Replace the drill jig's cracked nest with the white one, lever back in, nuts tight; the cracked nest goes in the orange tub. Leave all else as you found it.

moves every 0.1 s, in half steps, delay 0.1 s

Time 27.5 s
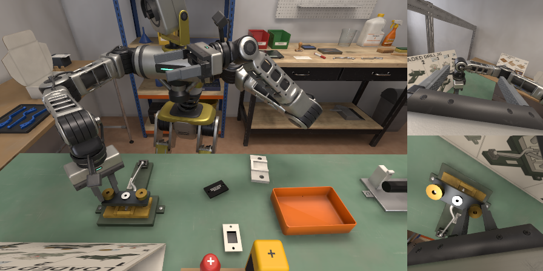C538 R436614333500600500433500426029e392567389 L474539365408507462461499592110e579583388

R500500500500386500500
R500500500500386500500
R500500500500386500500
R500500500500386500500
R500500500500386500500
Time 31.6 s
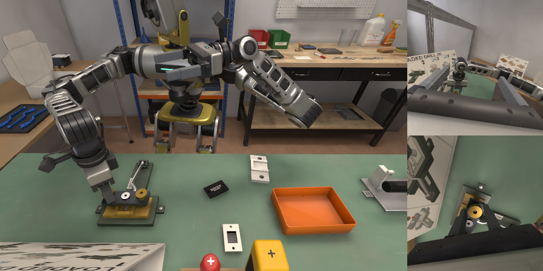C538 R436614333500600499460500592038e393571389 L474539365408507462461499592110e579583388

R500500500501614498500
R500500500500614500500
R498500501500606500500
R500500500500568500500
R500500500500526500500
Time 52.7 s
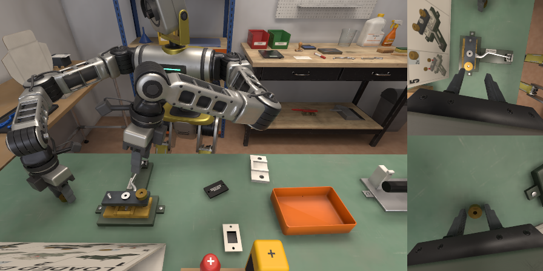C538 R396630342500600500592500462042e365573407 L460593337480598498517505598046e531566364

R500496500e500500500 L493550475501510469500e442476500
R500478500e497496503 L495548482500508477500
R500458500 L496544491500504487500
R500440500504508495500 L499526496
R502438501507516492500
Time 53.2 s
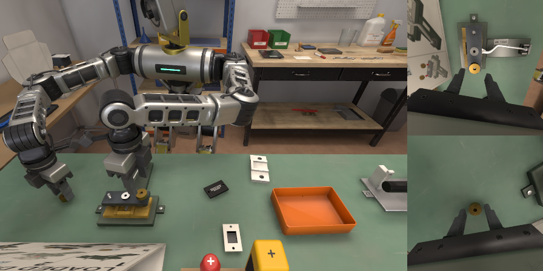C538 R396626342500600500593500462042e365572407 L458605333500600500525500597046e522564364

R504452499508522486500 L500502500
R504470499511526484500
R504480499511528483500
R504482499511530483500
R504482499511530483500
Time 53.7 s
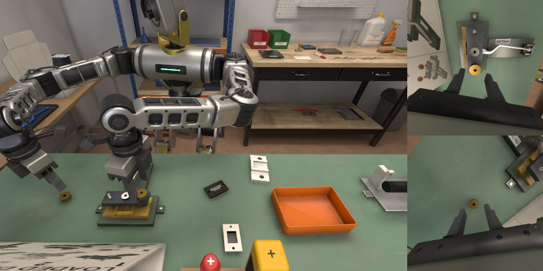C538 R397615342513599507582493444042e366568406 L458606333500600500524500597046e522565364

R504482499511528484500
R506482500511528484500
R504480499511528483500
R503482497511526484500
R503486497508520488500
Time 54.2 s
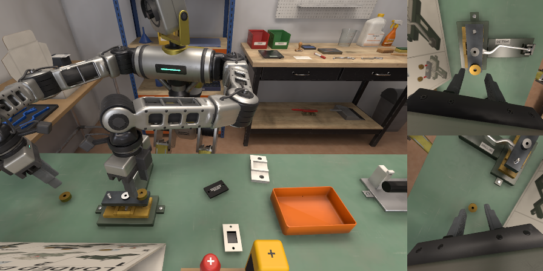C538 R398609341532594511561488421042e367568405 L458606333500600500524500597046e522565364

R502492499504512493500
hold
hold
hold
L500518500
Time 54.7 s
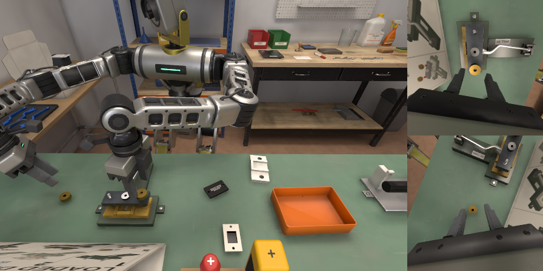C538 R398608341537592511554488417042e366568405 L458606333500600500524500597046e522565364

L500538500
L500544500
L500536500
L500520500
hold
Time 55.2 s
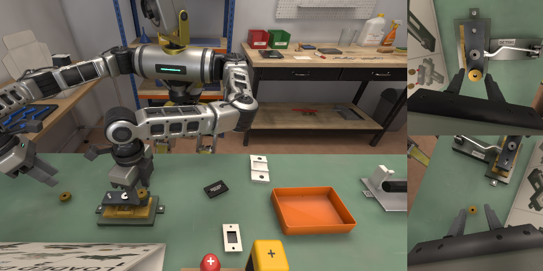C538 R398608341537592511554488417042e366568405 L458614333500600500524500597046e522569364

L500500500
L500500500500500500460
L500500500500500500460
L500500500500500500460
L500500500500500500490
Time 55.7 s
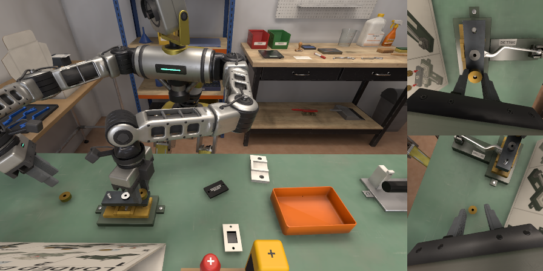C538 R398608341537592511554488417042e366568405 L458614333500600500524500597028e522569364

L500500500500494500490
L500500500500458500490
L500500500500416500500
L500500500500396500500
L500500500500392500500
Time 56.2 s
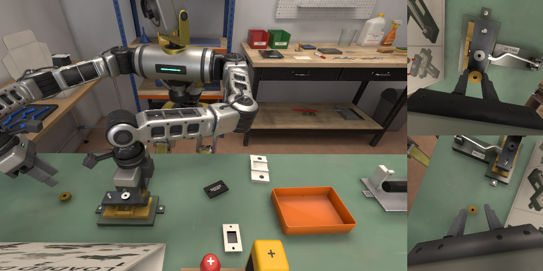C538 R398608341537592511554488417042e366568405 L458614333500600500494500600028e522569364

L500500500500392500500
L500500500500392500500
L500500500500392500500
L500500500500392500500
L500500500498394499500
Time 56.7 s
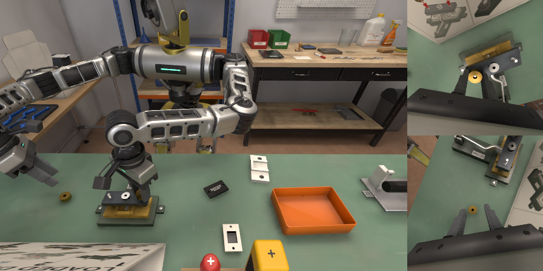C538 R398608341537592511554488417042e366568405 L458614332500600500413500550028e522571364

L499500502498394499500
L499500502500392500500
L499500502500392500500
L499500502500392500500
L499500502500392500500
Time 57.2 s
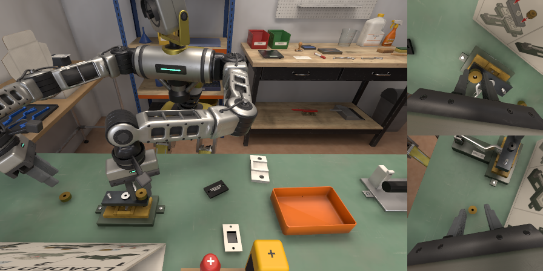C538 R398608341537592511554488417042e366568405 L458614332500600500415500447028e522572364

L499500502500392500500
L499500502500392500500e495516503
L498500499500392500500
L498500499500400500510
L498500499500436500500
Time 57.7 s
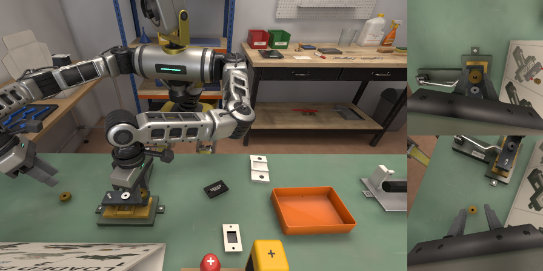C538 R398608341537592511554488417042e366568405 L458614333500600500497500400033e520575365

R500500500 L500500500500476500500
hold
hold
hold
L500500500500546500500
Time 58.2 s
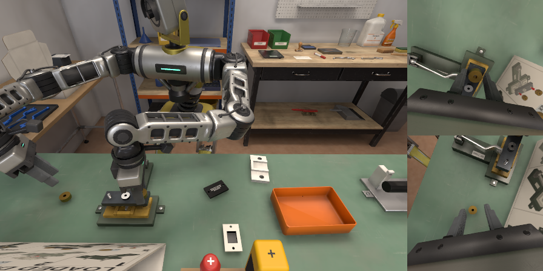C538 R398608341537592511554488417042e366568405 L458614333500600500516500401038e520576365

L500500500500592500500
L500500500500612500500
L500500500500614500500
L500500500500614500500
L502500501500614500500
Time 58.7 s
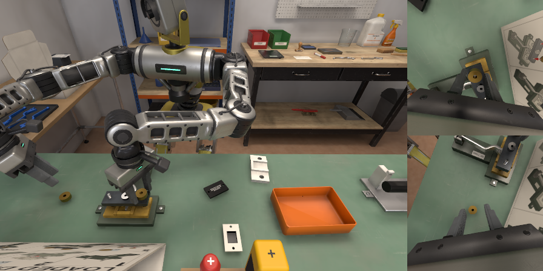C538 R398608341537592511554488417042e366568405 L458614333500600500429500430038e521573364

L500498500500614500500
L500498500500614500500
L500500500500614500500
L500500500500614500500
L500500500500614500500
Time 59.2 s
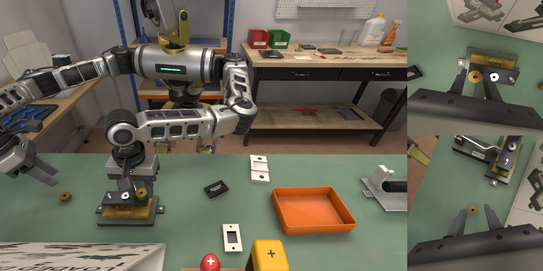C538 R398608341537592511554488417042e366568405 L458614333500600500401500516038e522571364

L500500500500614500500
L500500500500614500500
L500500500500614500500
L500500500500614500500
L501500498500614500500
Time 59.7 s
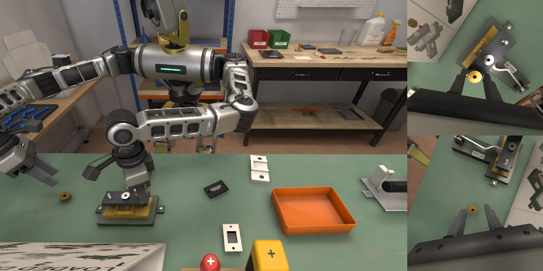C538 R398608341537592511554488417042e366568405 L458614333500600500474500597038e523569364

L501500498501614498500
L500500500501614498500
L499500502500614500500
L502500501502612501500
L502500499500612500500
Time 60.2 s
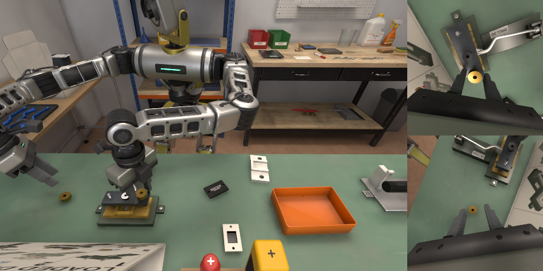C538 R398608341537592511554488417042e366568405 L458614333500600500570500571038e523567364

L500500500500614500500
L500500500500614500500
L498500499501614498500
L500500500501614498500
L499500502500614500500
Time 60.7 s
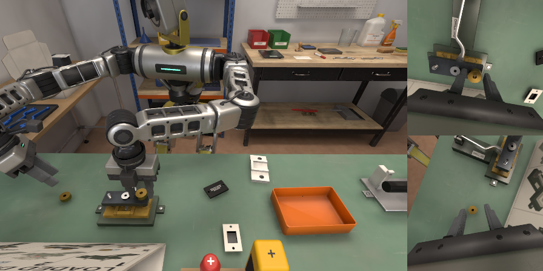C538 R398608341537592511554488417042e366568405 L458614333500600500599500486038e523566364

L500500500500614500500
L500500500500606500500
L500500500500568500500
L500500500500526500500
hold
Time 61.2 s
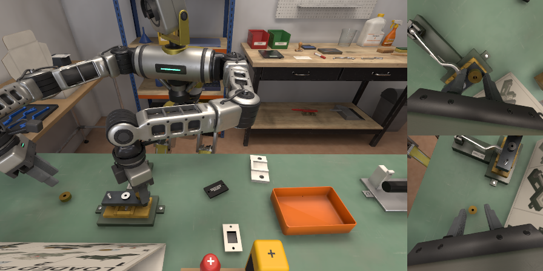C538 R398608341537592511554488417042e366568405 L458614333500600500556500417038e523566364

L500500500500500500462
hold
hold
hold
L500500500500492500500
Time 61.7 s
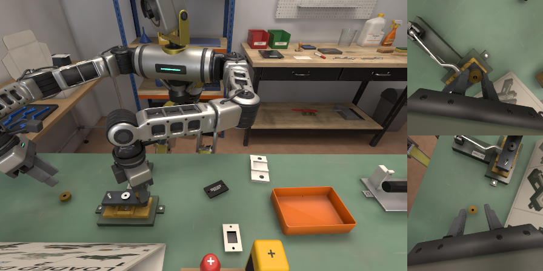C538 R398608341537592511554488417042e366568405 L458614333500600500556500417029e523566364

L500500500500454500500
L500500500500412500500e499512502
L500500500500390500500
L500500500500386500500
L500500500500386500500
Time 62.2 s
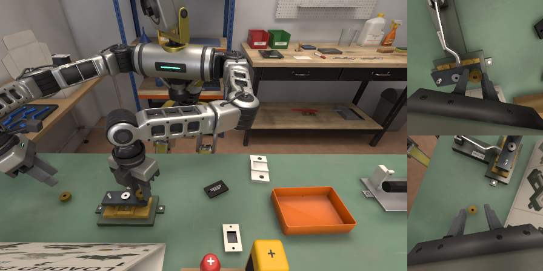C538 R398607341537592511554488417042e366567405 L458614333500600500594500467029e523567364

L500500500500386500500
L500500500500386500500
L500500500500386500500
L500500500499386502500
L500500500499386502500
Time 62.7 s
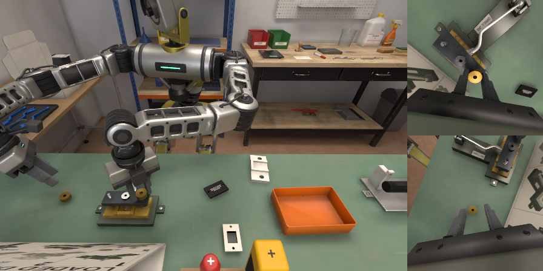C538 R398608341537592511554488417042e366567405 L458614333500600500576500565029e522568364

L502500501500386500500
L502500501498386499500
L502500501498386499500
L502500501500386500500
L502500501500386500500
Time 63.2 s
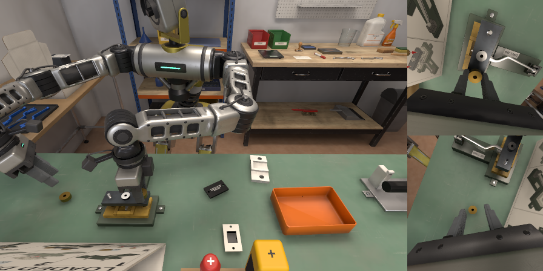C538 R398608341537592511554488417042e366567405 L458614333500600500482500598029e522569364

L502500501498386499500
L502500501498386499500
L502500501500386500500
L502500501500386500500
L502500501500386500500
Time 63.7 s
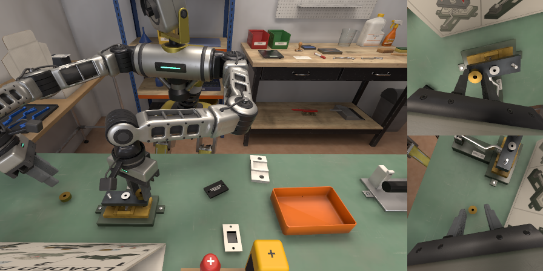C538 R398608341537592511554488417042e366567405 L458614332500600500406500534029e522571364

L500500500500386500500
L500500500500386500500
L500500500500386500500
L500500500500386500500
L500500500500386500500
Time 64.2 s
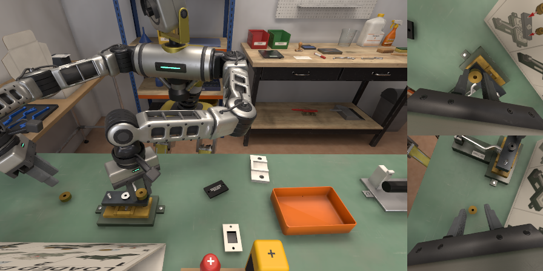C538 R398608341537592511554488417042e366567405 L458614332500600500430500428029e521573364

L500500500500386500500
L500500500500386500500
L500500500500394500510
L500500500500432500500
L500500500500474500500
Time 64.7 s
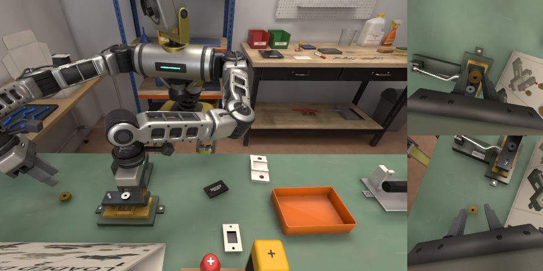C538 R398608341537592511554488417042e366567405 L458614333500600500514500401039e521575365

hold
hold
hold
L500500500500546500500
L500500500500592500500
L500498500500612500500
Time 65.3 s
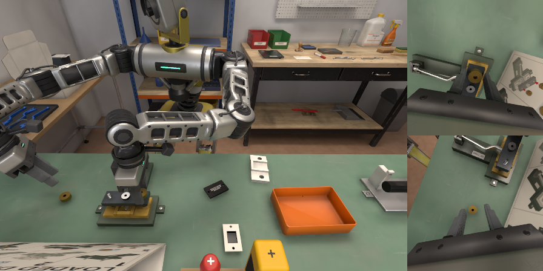C538 R398608341537592511554488417042e366567405 L458614333500600500483500401039e521574365

L500500500500614500500
L500500500500614500500
L500500500500614500500
L500500500500614500500
L500500500500614500500
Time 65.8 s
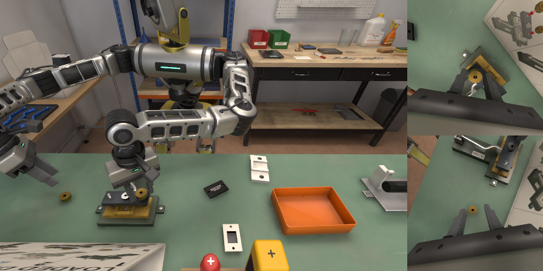C538 R398608341537592511554488417042e366567405 L458614333500600500411500455039e522572364

L500500500500614500500
L500498500500614500500
L500500500500614500500
L500500500500614500500
L500500500500614500500
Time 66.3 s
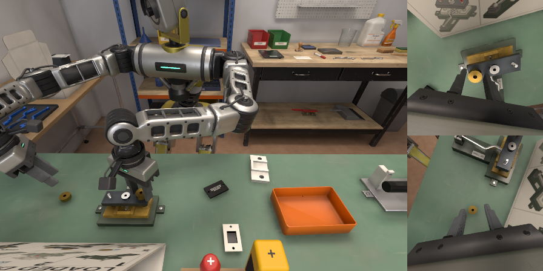C538 R398608341537592511554488417042e366567405 L458614333500600500416500555039e522569364

L500500500500614500500
L500500500500614500500
L500500500500612500500
L500500500501612498500
L500500500501614498500
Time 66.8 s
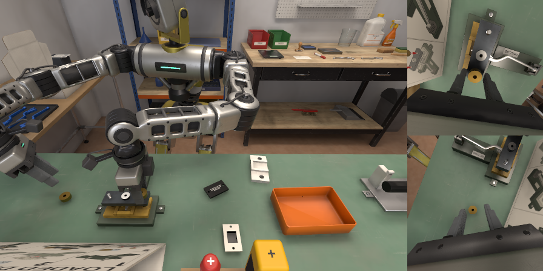C538 R398608341537592511554488417042e366567405 L458614333500600500515500599039e523567364

L500500500500614500500
L500500500502614501500
L500500500502614501500
L500500500500614500500
L500500500500614500500
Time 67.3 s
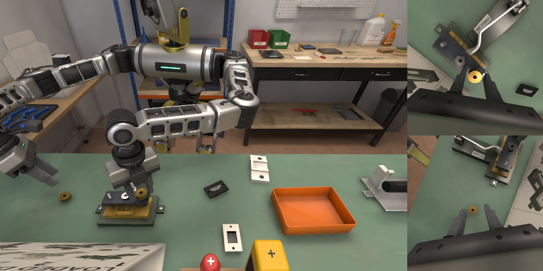C538 R398608341537592511554488417042e366567405 L458614333500600500593500537039e523566364

L500500500500614500500
L500500500500614500500
L500500500501614498500
L500500500501614498500
L500500500500606500500
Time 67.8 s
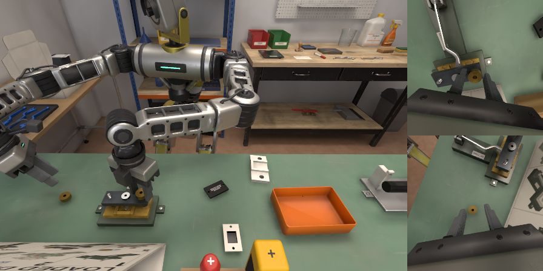C538 R398608341537592511554488417042e366567405 L458614333500600500578500438039e523565364

L500500500500568500500
hold
L500498500500504500500
L501500498500500500461
L500500500
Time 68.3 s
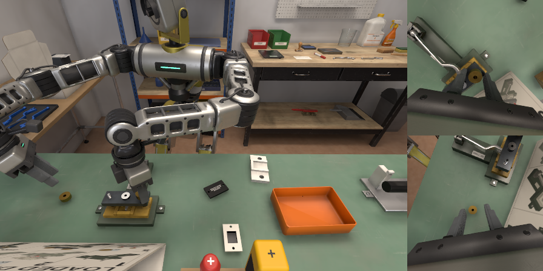C538 R398608341537592511554488417042e366567405 L458614333500600500556500417029e523564364

hold
hold
L500500500500492500500
L500500500500454500500
L500500500500412500500e498508499
Re501500498 L500500500500390500500
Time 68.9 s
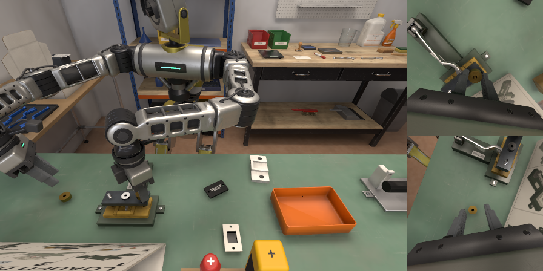C538 R398608341537592511554488417042e366568405 L458614333500600500573500432029e523565364

L500500500500386500500e499510502
Re499496502 L500500500498386499500
L500500500498386499500e498504499
L500500500500386500500
L500500500500386500500
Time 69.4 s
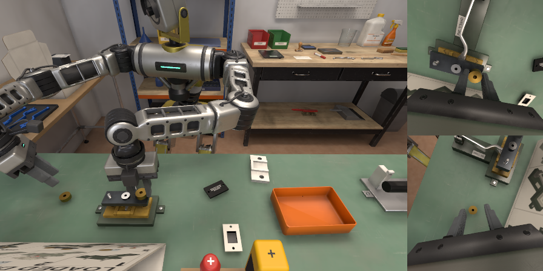C538 R398608341537592511554488417042e366568405 L458614333500600500598500518029e523567364

L500500500500386500500
L500500500500386500500
L502500501498386499500
L502500501498386499500
L502500501499386502500
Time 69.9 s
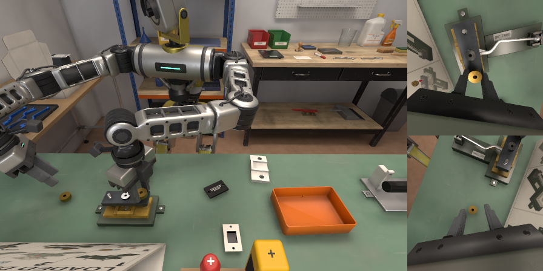C538 R398608341537592511554488417042e366568405 L458614333500600500524500597029e522567364

L502500501499386502500
L502500501498386499500
L502500501501386498500e494510500
L502500501500386500500
L502500501500386500500
